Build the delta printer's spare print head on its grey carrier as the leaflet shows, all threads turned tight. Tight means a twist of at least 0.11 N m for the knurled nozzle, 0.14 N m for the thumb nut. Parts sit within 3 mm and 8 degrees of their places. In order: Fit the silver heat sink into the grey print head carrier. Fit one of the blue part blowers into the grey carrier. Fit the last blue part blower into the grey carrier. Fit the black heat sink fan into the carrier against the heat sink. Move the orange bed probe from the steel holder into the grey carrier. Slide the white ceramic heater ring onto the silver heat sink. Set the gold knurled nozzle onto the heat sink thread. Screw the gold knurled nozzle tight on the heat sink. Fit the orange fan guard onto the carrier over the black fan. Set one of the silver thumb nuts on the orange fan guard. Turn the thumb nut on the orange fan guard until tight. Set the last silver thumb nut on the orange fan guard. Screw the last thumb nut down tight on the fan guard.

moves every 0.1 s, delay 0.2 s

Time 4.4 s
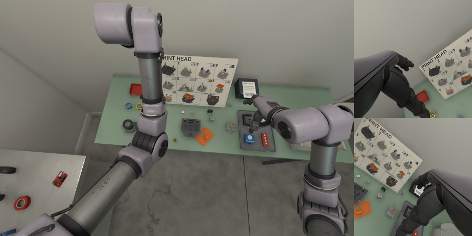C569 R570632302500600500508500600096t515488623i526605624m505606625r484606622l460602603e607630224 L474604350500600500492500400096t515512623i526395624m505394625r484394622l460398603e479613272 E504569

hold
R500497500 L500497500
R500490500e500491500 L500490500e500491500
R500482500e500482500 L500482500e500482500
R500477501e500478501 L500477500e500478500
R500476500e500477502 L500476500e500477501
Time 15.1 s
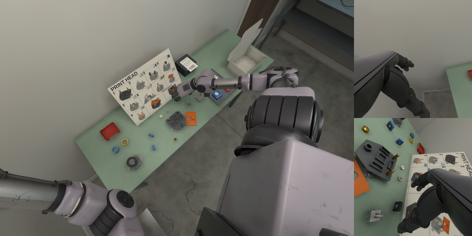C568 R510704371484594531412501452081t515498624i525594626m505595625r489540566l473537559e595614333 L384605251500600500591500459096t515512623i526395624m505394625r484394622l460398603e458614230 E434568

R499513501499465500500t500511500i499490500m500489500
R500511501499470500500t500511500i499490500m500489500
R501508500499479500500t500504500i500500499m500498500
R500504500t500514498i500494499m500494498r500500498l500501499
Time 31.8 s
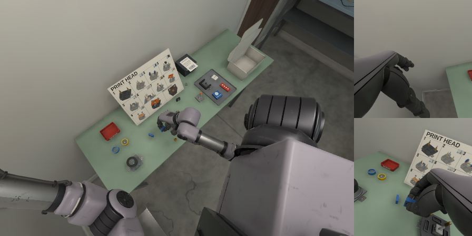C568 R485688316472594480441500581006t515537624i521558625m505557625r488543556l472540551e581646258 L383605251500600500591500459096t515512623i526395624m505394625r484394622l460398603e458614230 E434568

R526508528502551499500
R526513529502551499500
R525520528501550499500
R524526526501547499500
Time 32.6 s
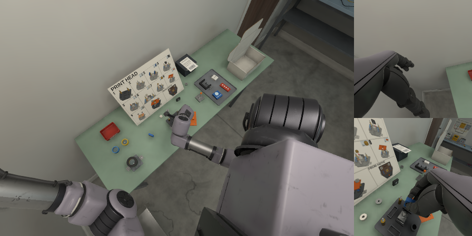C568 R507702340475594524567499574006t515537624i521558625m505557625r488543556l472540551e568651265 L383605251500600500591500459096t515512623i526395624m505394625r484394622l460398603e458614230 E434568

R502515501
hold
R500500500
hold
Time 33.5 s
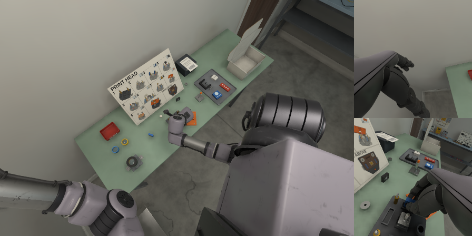C568 R508711342484597520575498566006t515537624i521558625m505557625r488543556l472540551e563653270 L383605251500600500591500459096t515512623i526395624m505394625r484394622l460398603e458614230 E434568

R500505500
R499502501501500501500
R500502500504500503500
R502503497506500506500
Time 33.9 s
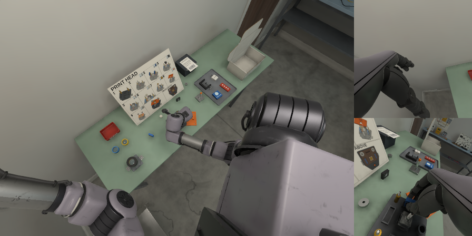C568 R508713342486597519575498566005t515537624i521558625m505557625r488543556l472540551e561653271 L383605251500600500591500459096t515512623i526395624m505394625r484394622l460398603e458614230 E434568

R502503497505500505500
R501503499503500503500t502511496m500494497l500501499
hold
hold
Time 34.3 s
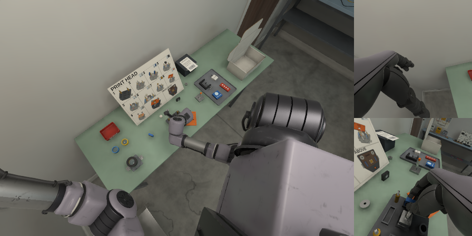C568 R508714342480595526575498566005t515537624i521558625m505557625r488543556l472540551e564652268 L383605251500600500591500459096t515512623i526395624m505394625r484394622l460398603e458614230 E434568

hold
Rt501505499i500497499m500497499
R500501500t500500501i500500501m500500501
Rt500499500i500501500m500501500
hold
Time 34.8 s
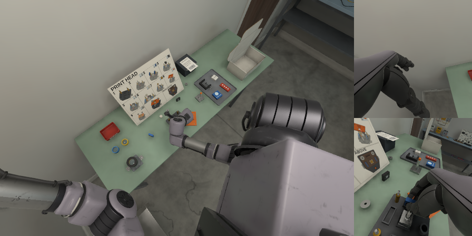C568 R508715342480594526575498566007t515536625i521558626m505558626r488543556l472541550e564652268 L383605251500600500591500459096t515512623i526395624m505394625r484394622l460398603e458614230 E434568

Rt500500499i500501499m500501499
Rt500499500i500502500m500501500
Rt500496500i500504500m500504500
R500498500t500495500
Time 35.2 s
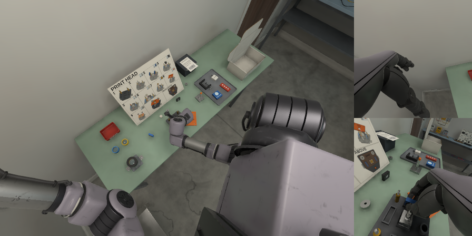C568 R508715342480594526575498566009t515535624i522560625m505559625r488543556l472541550e564652268 L383605251500600500591500459096t515512623i526395624m505394625r484394622l460398603e458614230 E434568

R500491499m500502500
R500482499t500496500
R500474500500499500500t500499500
R498470500499495499500t500501500l500500501
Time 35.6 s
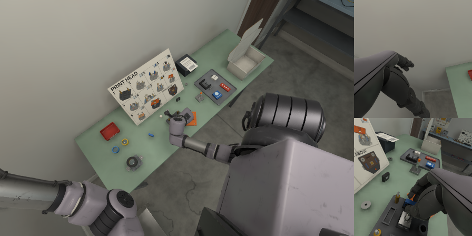C568 R508711342480594526575498566017t515530624i522563626m505562625r488543556l472541550e565652267 L383605251500600500591500459096t515512623i526395624m505394625r484394622l460398603e458614230 E434568

R493476497498486497500r500499504l500498504
R487483495497475495500r500499505l501497505
R483489493496464493500r500499505l501498506
R479492492495457492500r500499505l500499505
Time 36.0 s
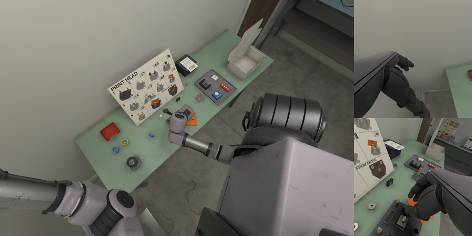C568 R505700340479596519560497580017t515531624i522563626m505562625r488542559l473539554e568651265 L383605251500600500591500459096t515512623i526395624m505394625r484394622l460398603e458614230 E434568

R476496490496453491500r500499505
R474498489499452490500r500499504l500500502
R474500488501452490500
R474502487502451490500
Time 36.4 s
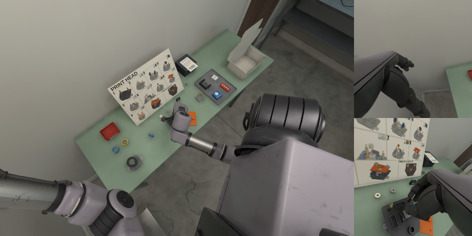C568 R496698336487599502497498600017t515531624i522563626m505562625r489540565l473538559e571651265 L383605251500600500591500459096t515512623i526395624m505394625r484394622l460398603e458614230 E434568

R474502488504451490500
R474503487506451491500
R474505486508451493500
R476506485508452494500
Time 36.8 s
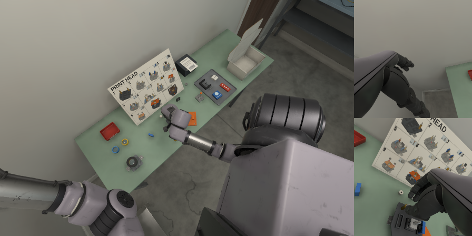C568 R485699330502600504430499572017t515531624i522563626m505562625r489540566l473538559e569651267 L383605251500600500591500459096t515512623i526395624m505394625r484394622l460398603e458614230 E434568

R476507485509451496500
R477507486510451498500
R477508486510451500500
R478509486510452501500
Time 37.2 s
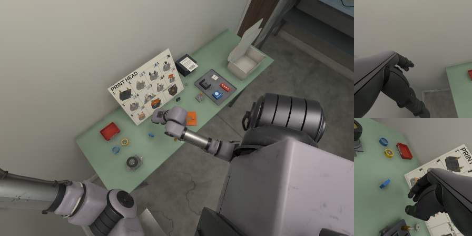C568 R475702325501598521400499506016t515531624i522563626m505562625r489540566l473538559e565652271 L384605251500600500591500459096t515512623i526395624m505394625r484394622l460398603e458614230 E434568

R479510487510452503500
R480511488508453505500
R480512489507454506500
R481513490506458507500
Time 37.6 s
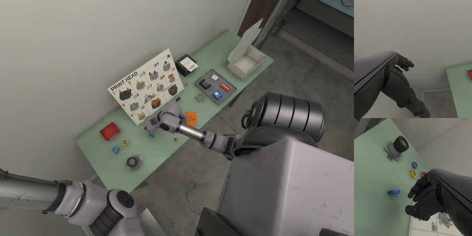C568 R464706319479593529421501439016t515531624i522563626m505562625r489540566l473538559e560653280 L384605251500600500591500459096t515512623i526395624m505394625r484394622l460398603e458614230 E434568

R485514492503465507500
R489513494501475505500
R494509497501486502500
R498503499500495501500
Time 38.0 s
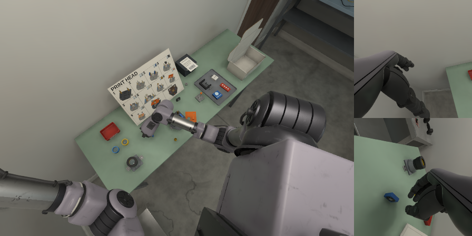C568 R457711316457588518461501408016t515531624i522563626m505562625r489540566l473538559e551653288 L384605251500600500591500459096t515512623i526395624m505394625r484394622l460398603e458614230 E434568

hold
hold
R503507499t500499500i500501500m500502500
R506514498500501499500t500496500i500503500m500504500
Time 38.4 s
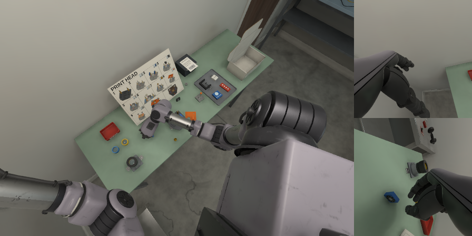C568 R456712315456588517466500406016t515531624i522563626m505562625r489540566l473538559e550653289 L383605251500600500591500459096t515512623i526395624m505394625r484394622l460398603e458614230 E434568

R507516497i500503500
R506514497
R506513498i500501500
R505511499
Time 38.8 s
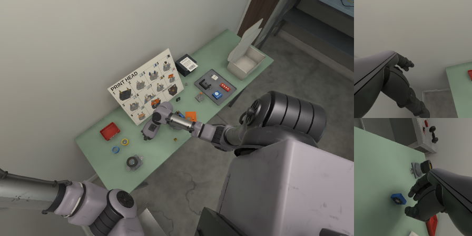C568 R459718314456588517465501406023t515527624i522566626m505566625r489540566l473538559e550653288 L383605251500600500591500459096t515512623i526395624m505394625r484394622l460398603e458614230 E434568

R504508499
R503506499
hold
hold
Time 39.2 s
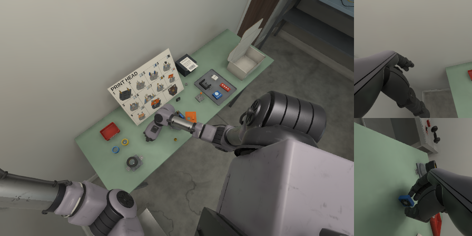C568 R461722314457588517465501406024t515527624i522566626m505566625r489540566l473538559e551653288 L384605251500600500591500459096t515512623i526395624m505394625r484394622l460398603e458614230 E434568

hold
Rt500504500i500496500m500497500
R500500500t500505500i499494500m500495500
Rt500505500m500495500
Rt500505500i499494500m500495500
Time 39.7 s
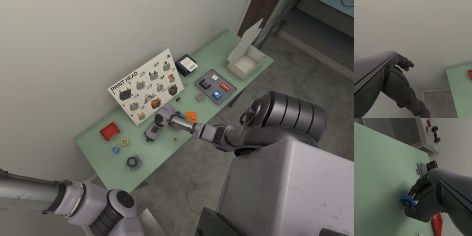C568 R461722314457588517465501406020t515529624i522564626m505565625r489540566l473538559e551653288 L383605251500600500591500459096t515512623i526395624m505394625r484394622l460398603e458614230 E434568

Rt500504500i499494500m500495500
Rt500504500i499494500m500495500
Rt500505500i499493499m500495500
Rt501501500i500497499m500499500
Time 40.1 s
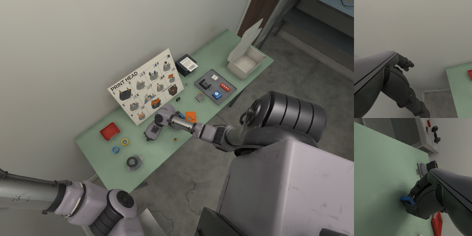C568 R461722314457588517465501406009t515534625i521557626m505558625r489540566l473538559e551653288 L383605251500600500591500459096t515512623i526395624m505394625r484394622l460398603e458614230 E434568

Rt501506498i500496499m500498499
Rt502511496i500495498m500497498r500500497l500500498
Rt502514495i499493497m500495497
Rr500500497l500500497
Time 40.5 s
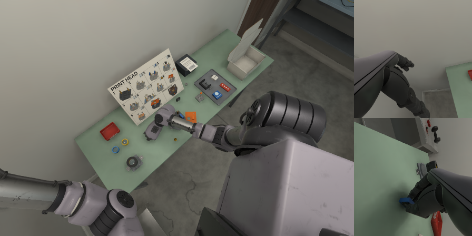C568 R461722314457588517465501406007t515534625i521556626m505557626r489540566l473538559e551653288 L383605251500600500591500459096t515512623i526395624m505394625r484394622l460398603e458614230 E434568

R500497500t501512496r500500497
R500493500l500500498
R500488500r500500497l500500498
R500485500
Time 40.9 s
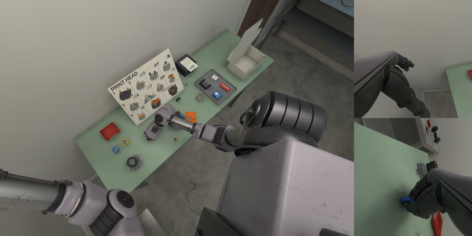C568 R461721314456588517465501406005t515536624i521556626m505556625r489540561l473538556e552653288 L383605251500600500591500459096t515512623i526395624m505394625r484394622l460398603e458614230 E434568

R500485500r500501497l500501498
R500486500
R500490500t502511497r500501498l500501498
hold
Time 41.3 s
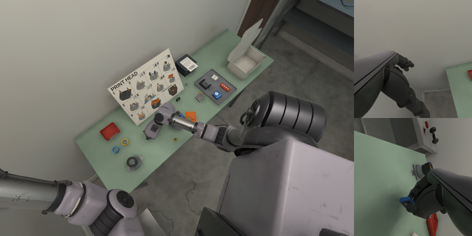C568 R461715314456588517465501406005t514536624i521556626m505556625r488541558l473538554e554653288 L383605251500600500591500459096t515512623i526395624m505394625r484394622l460398603e458614230 E434568

R500499500r500501499l500501498
hold
hold
R510498505499505500500
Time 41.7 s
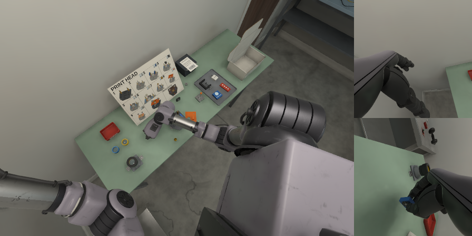C568 R461713314457588517465501406006t515535624i521556626m505556625r488542556l472540551e554653288 L383605251500600500591500459096t515512623i526395624m505394625r484394622l460398603e458614230 E434568

R522496510499510500500
R532496514500513499500
R536495516500516499500
R539494518500517500500
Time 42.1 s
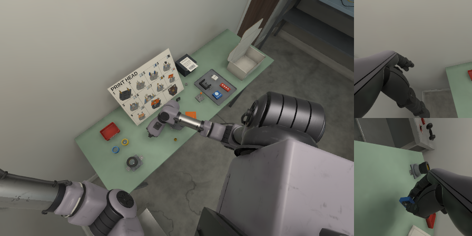C568 R469712318460589522453500412006t515535624i521556626m505556625r488542556l472540551e565651290 L384605251500600500591500459096t515512623i526395624m505394625r484394622l460398603e458614230 E434568

R541495519499518500500
R538497517499516500500
R532499515500514500500
R524502512500511500500
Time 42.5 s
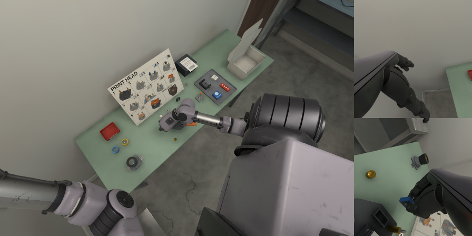C568 R487710325467589530432500426006t515535624i521556626m505556625r488542556l472540551e586644295 L384605251500600500591500459096t515512623i526395624m505394625r484394622l460398603e458614230 E434568

R516504508500507500500
R509503504500504499500
hold
R500500500501500500500
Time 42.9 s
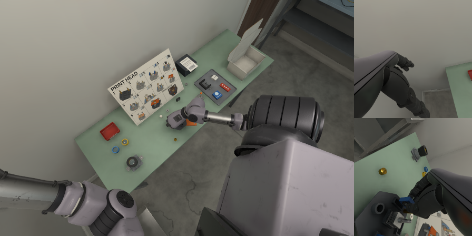C568 R495711329471590533424500435006t515535624i521556626m505556625r488542556l472540551e593639297 L384605251500600500591500459096t515512623i526395624m505394625r484394622l460398603e458614230 E434568

hold
hold
R499502501495500497500
R498504502491500494500
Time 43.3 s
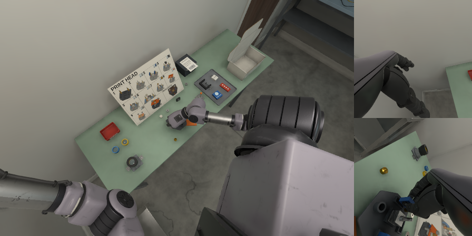C568 R495711329471589534424500435006t515535624i521556626m505556625r488542556l472540551e593639296 L383605251500600500591500459096t515512623i526395624m505394625r484394622l460398603e458614230 E434568

R497504503
R499506501498499498500
R500505500
R498501502501500501500
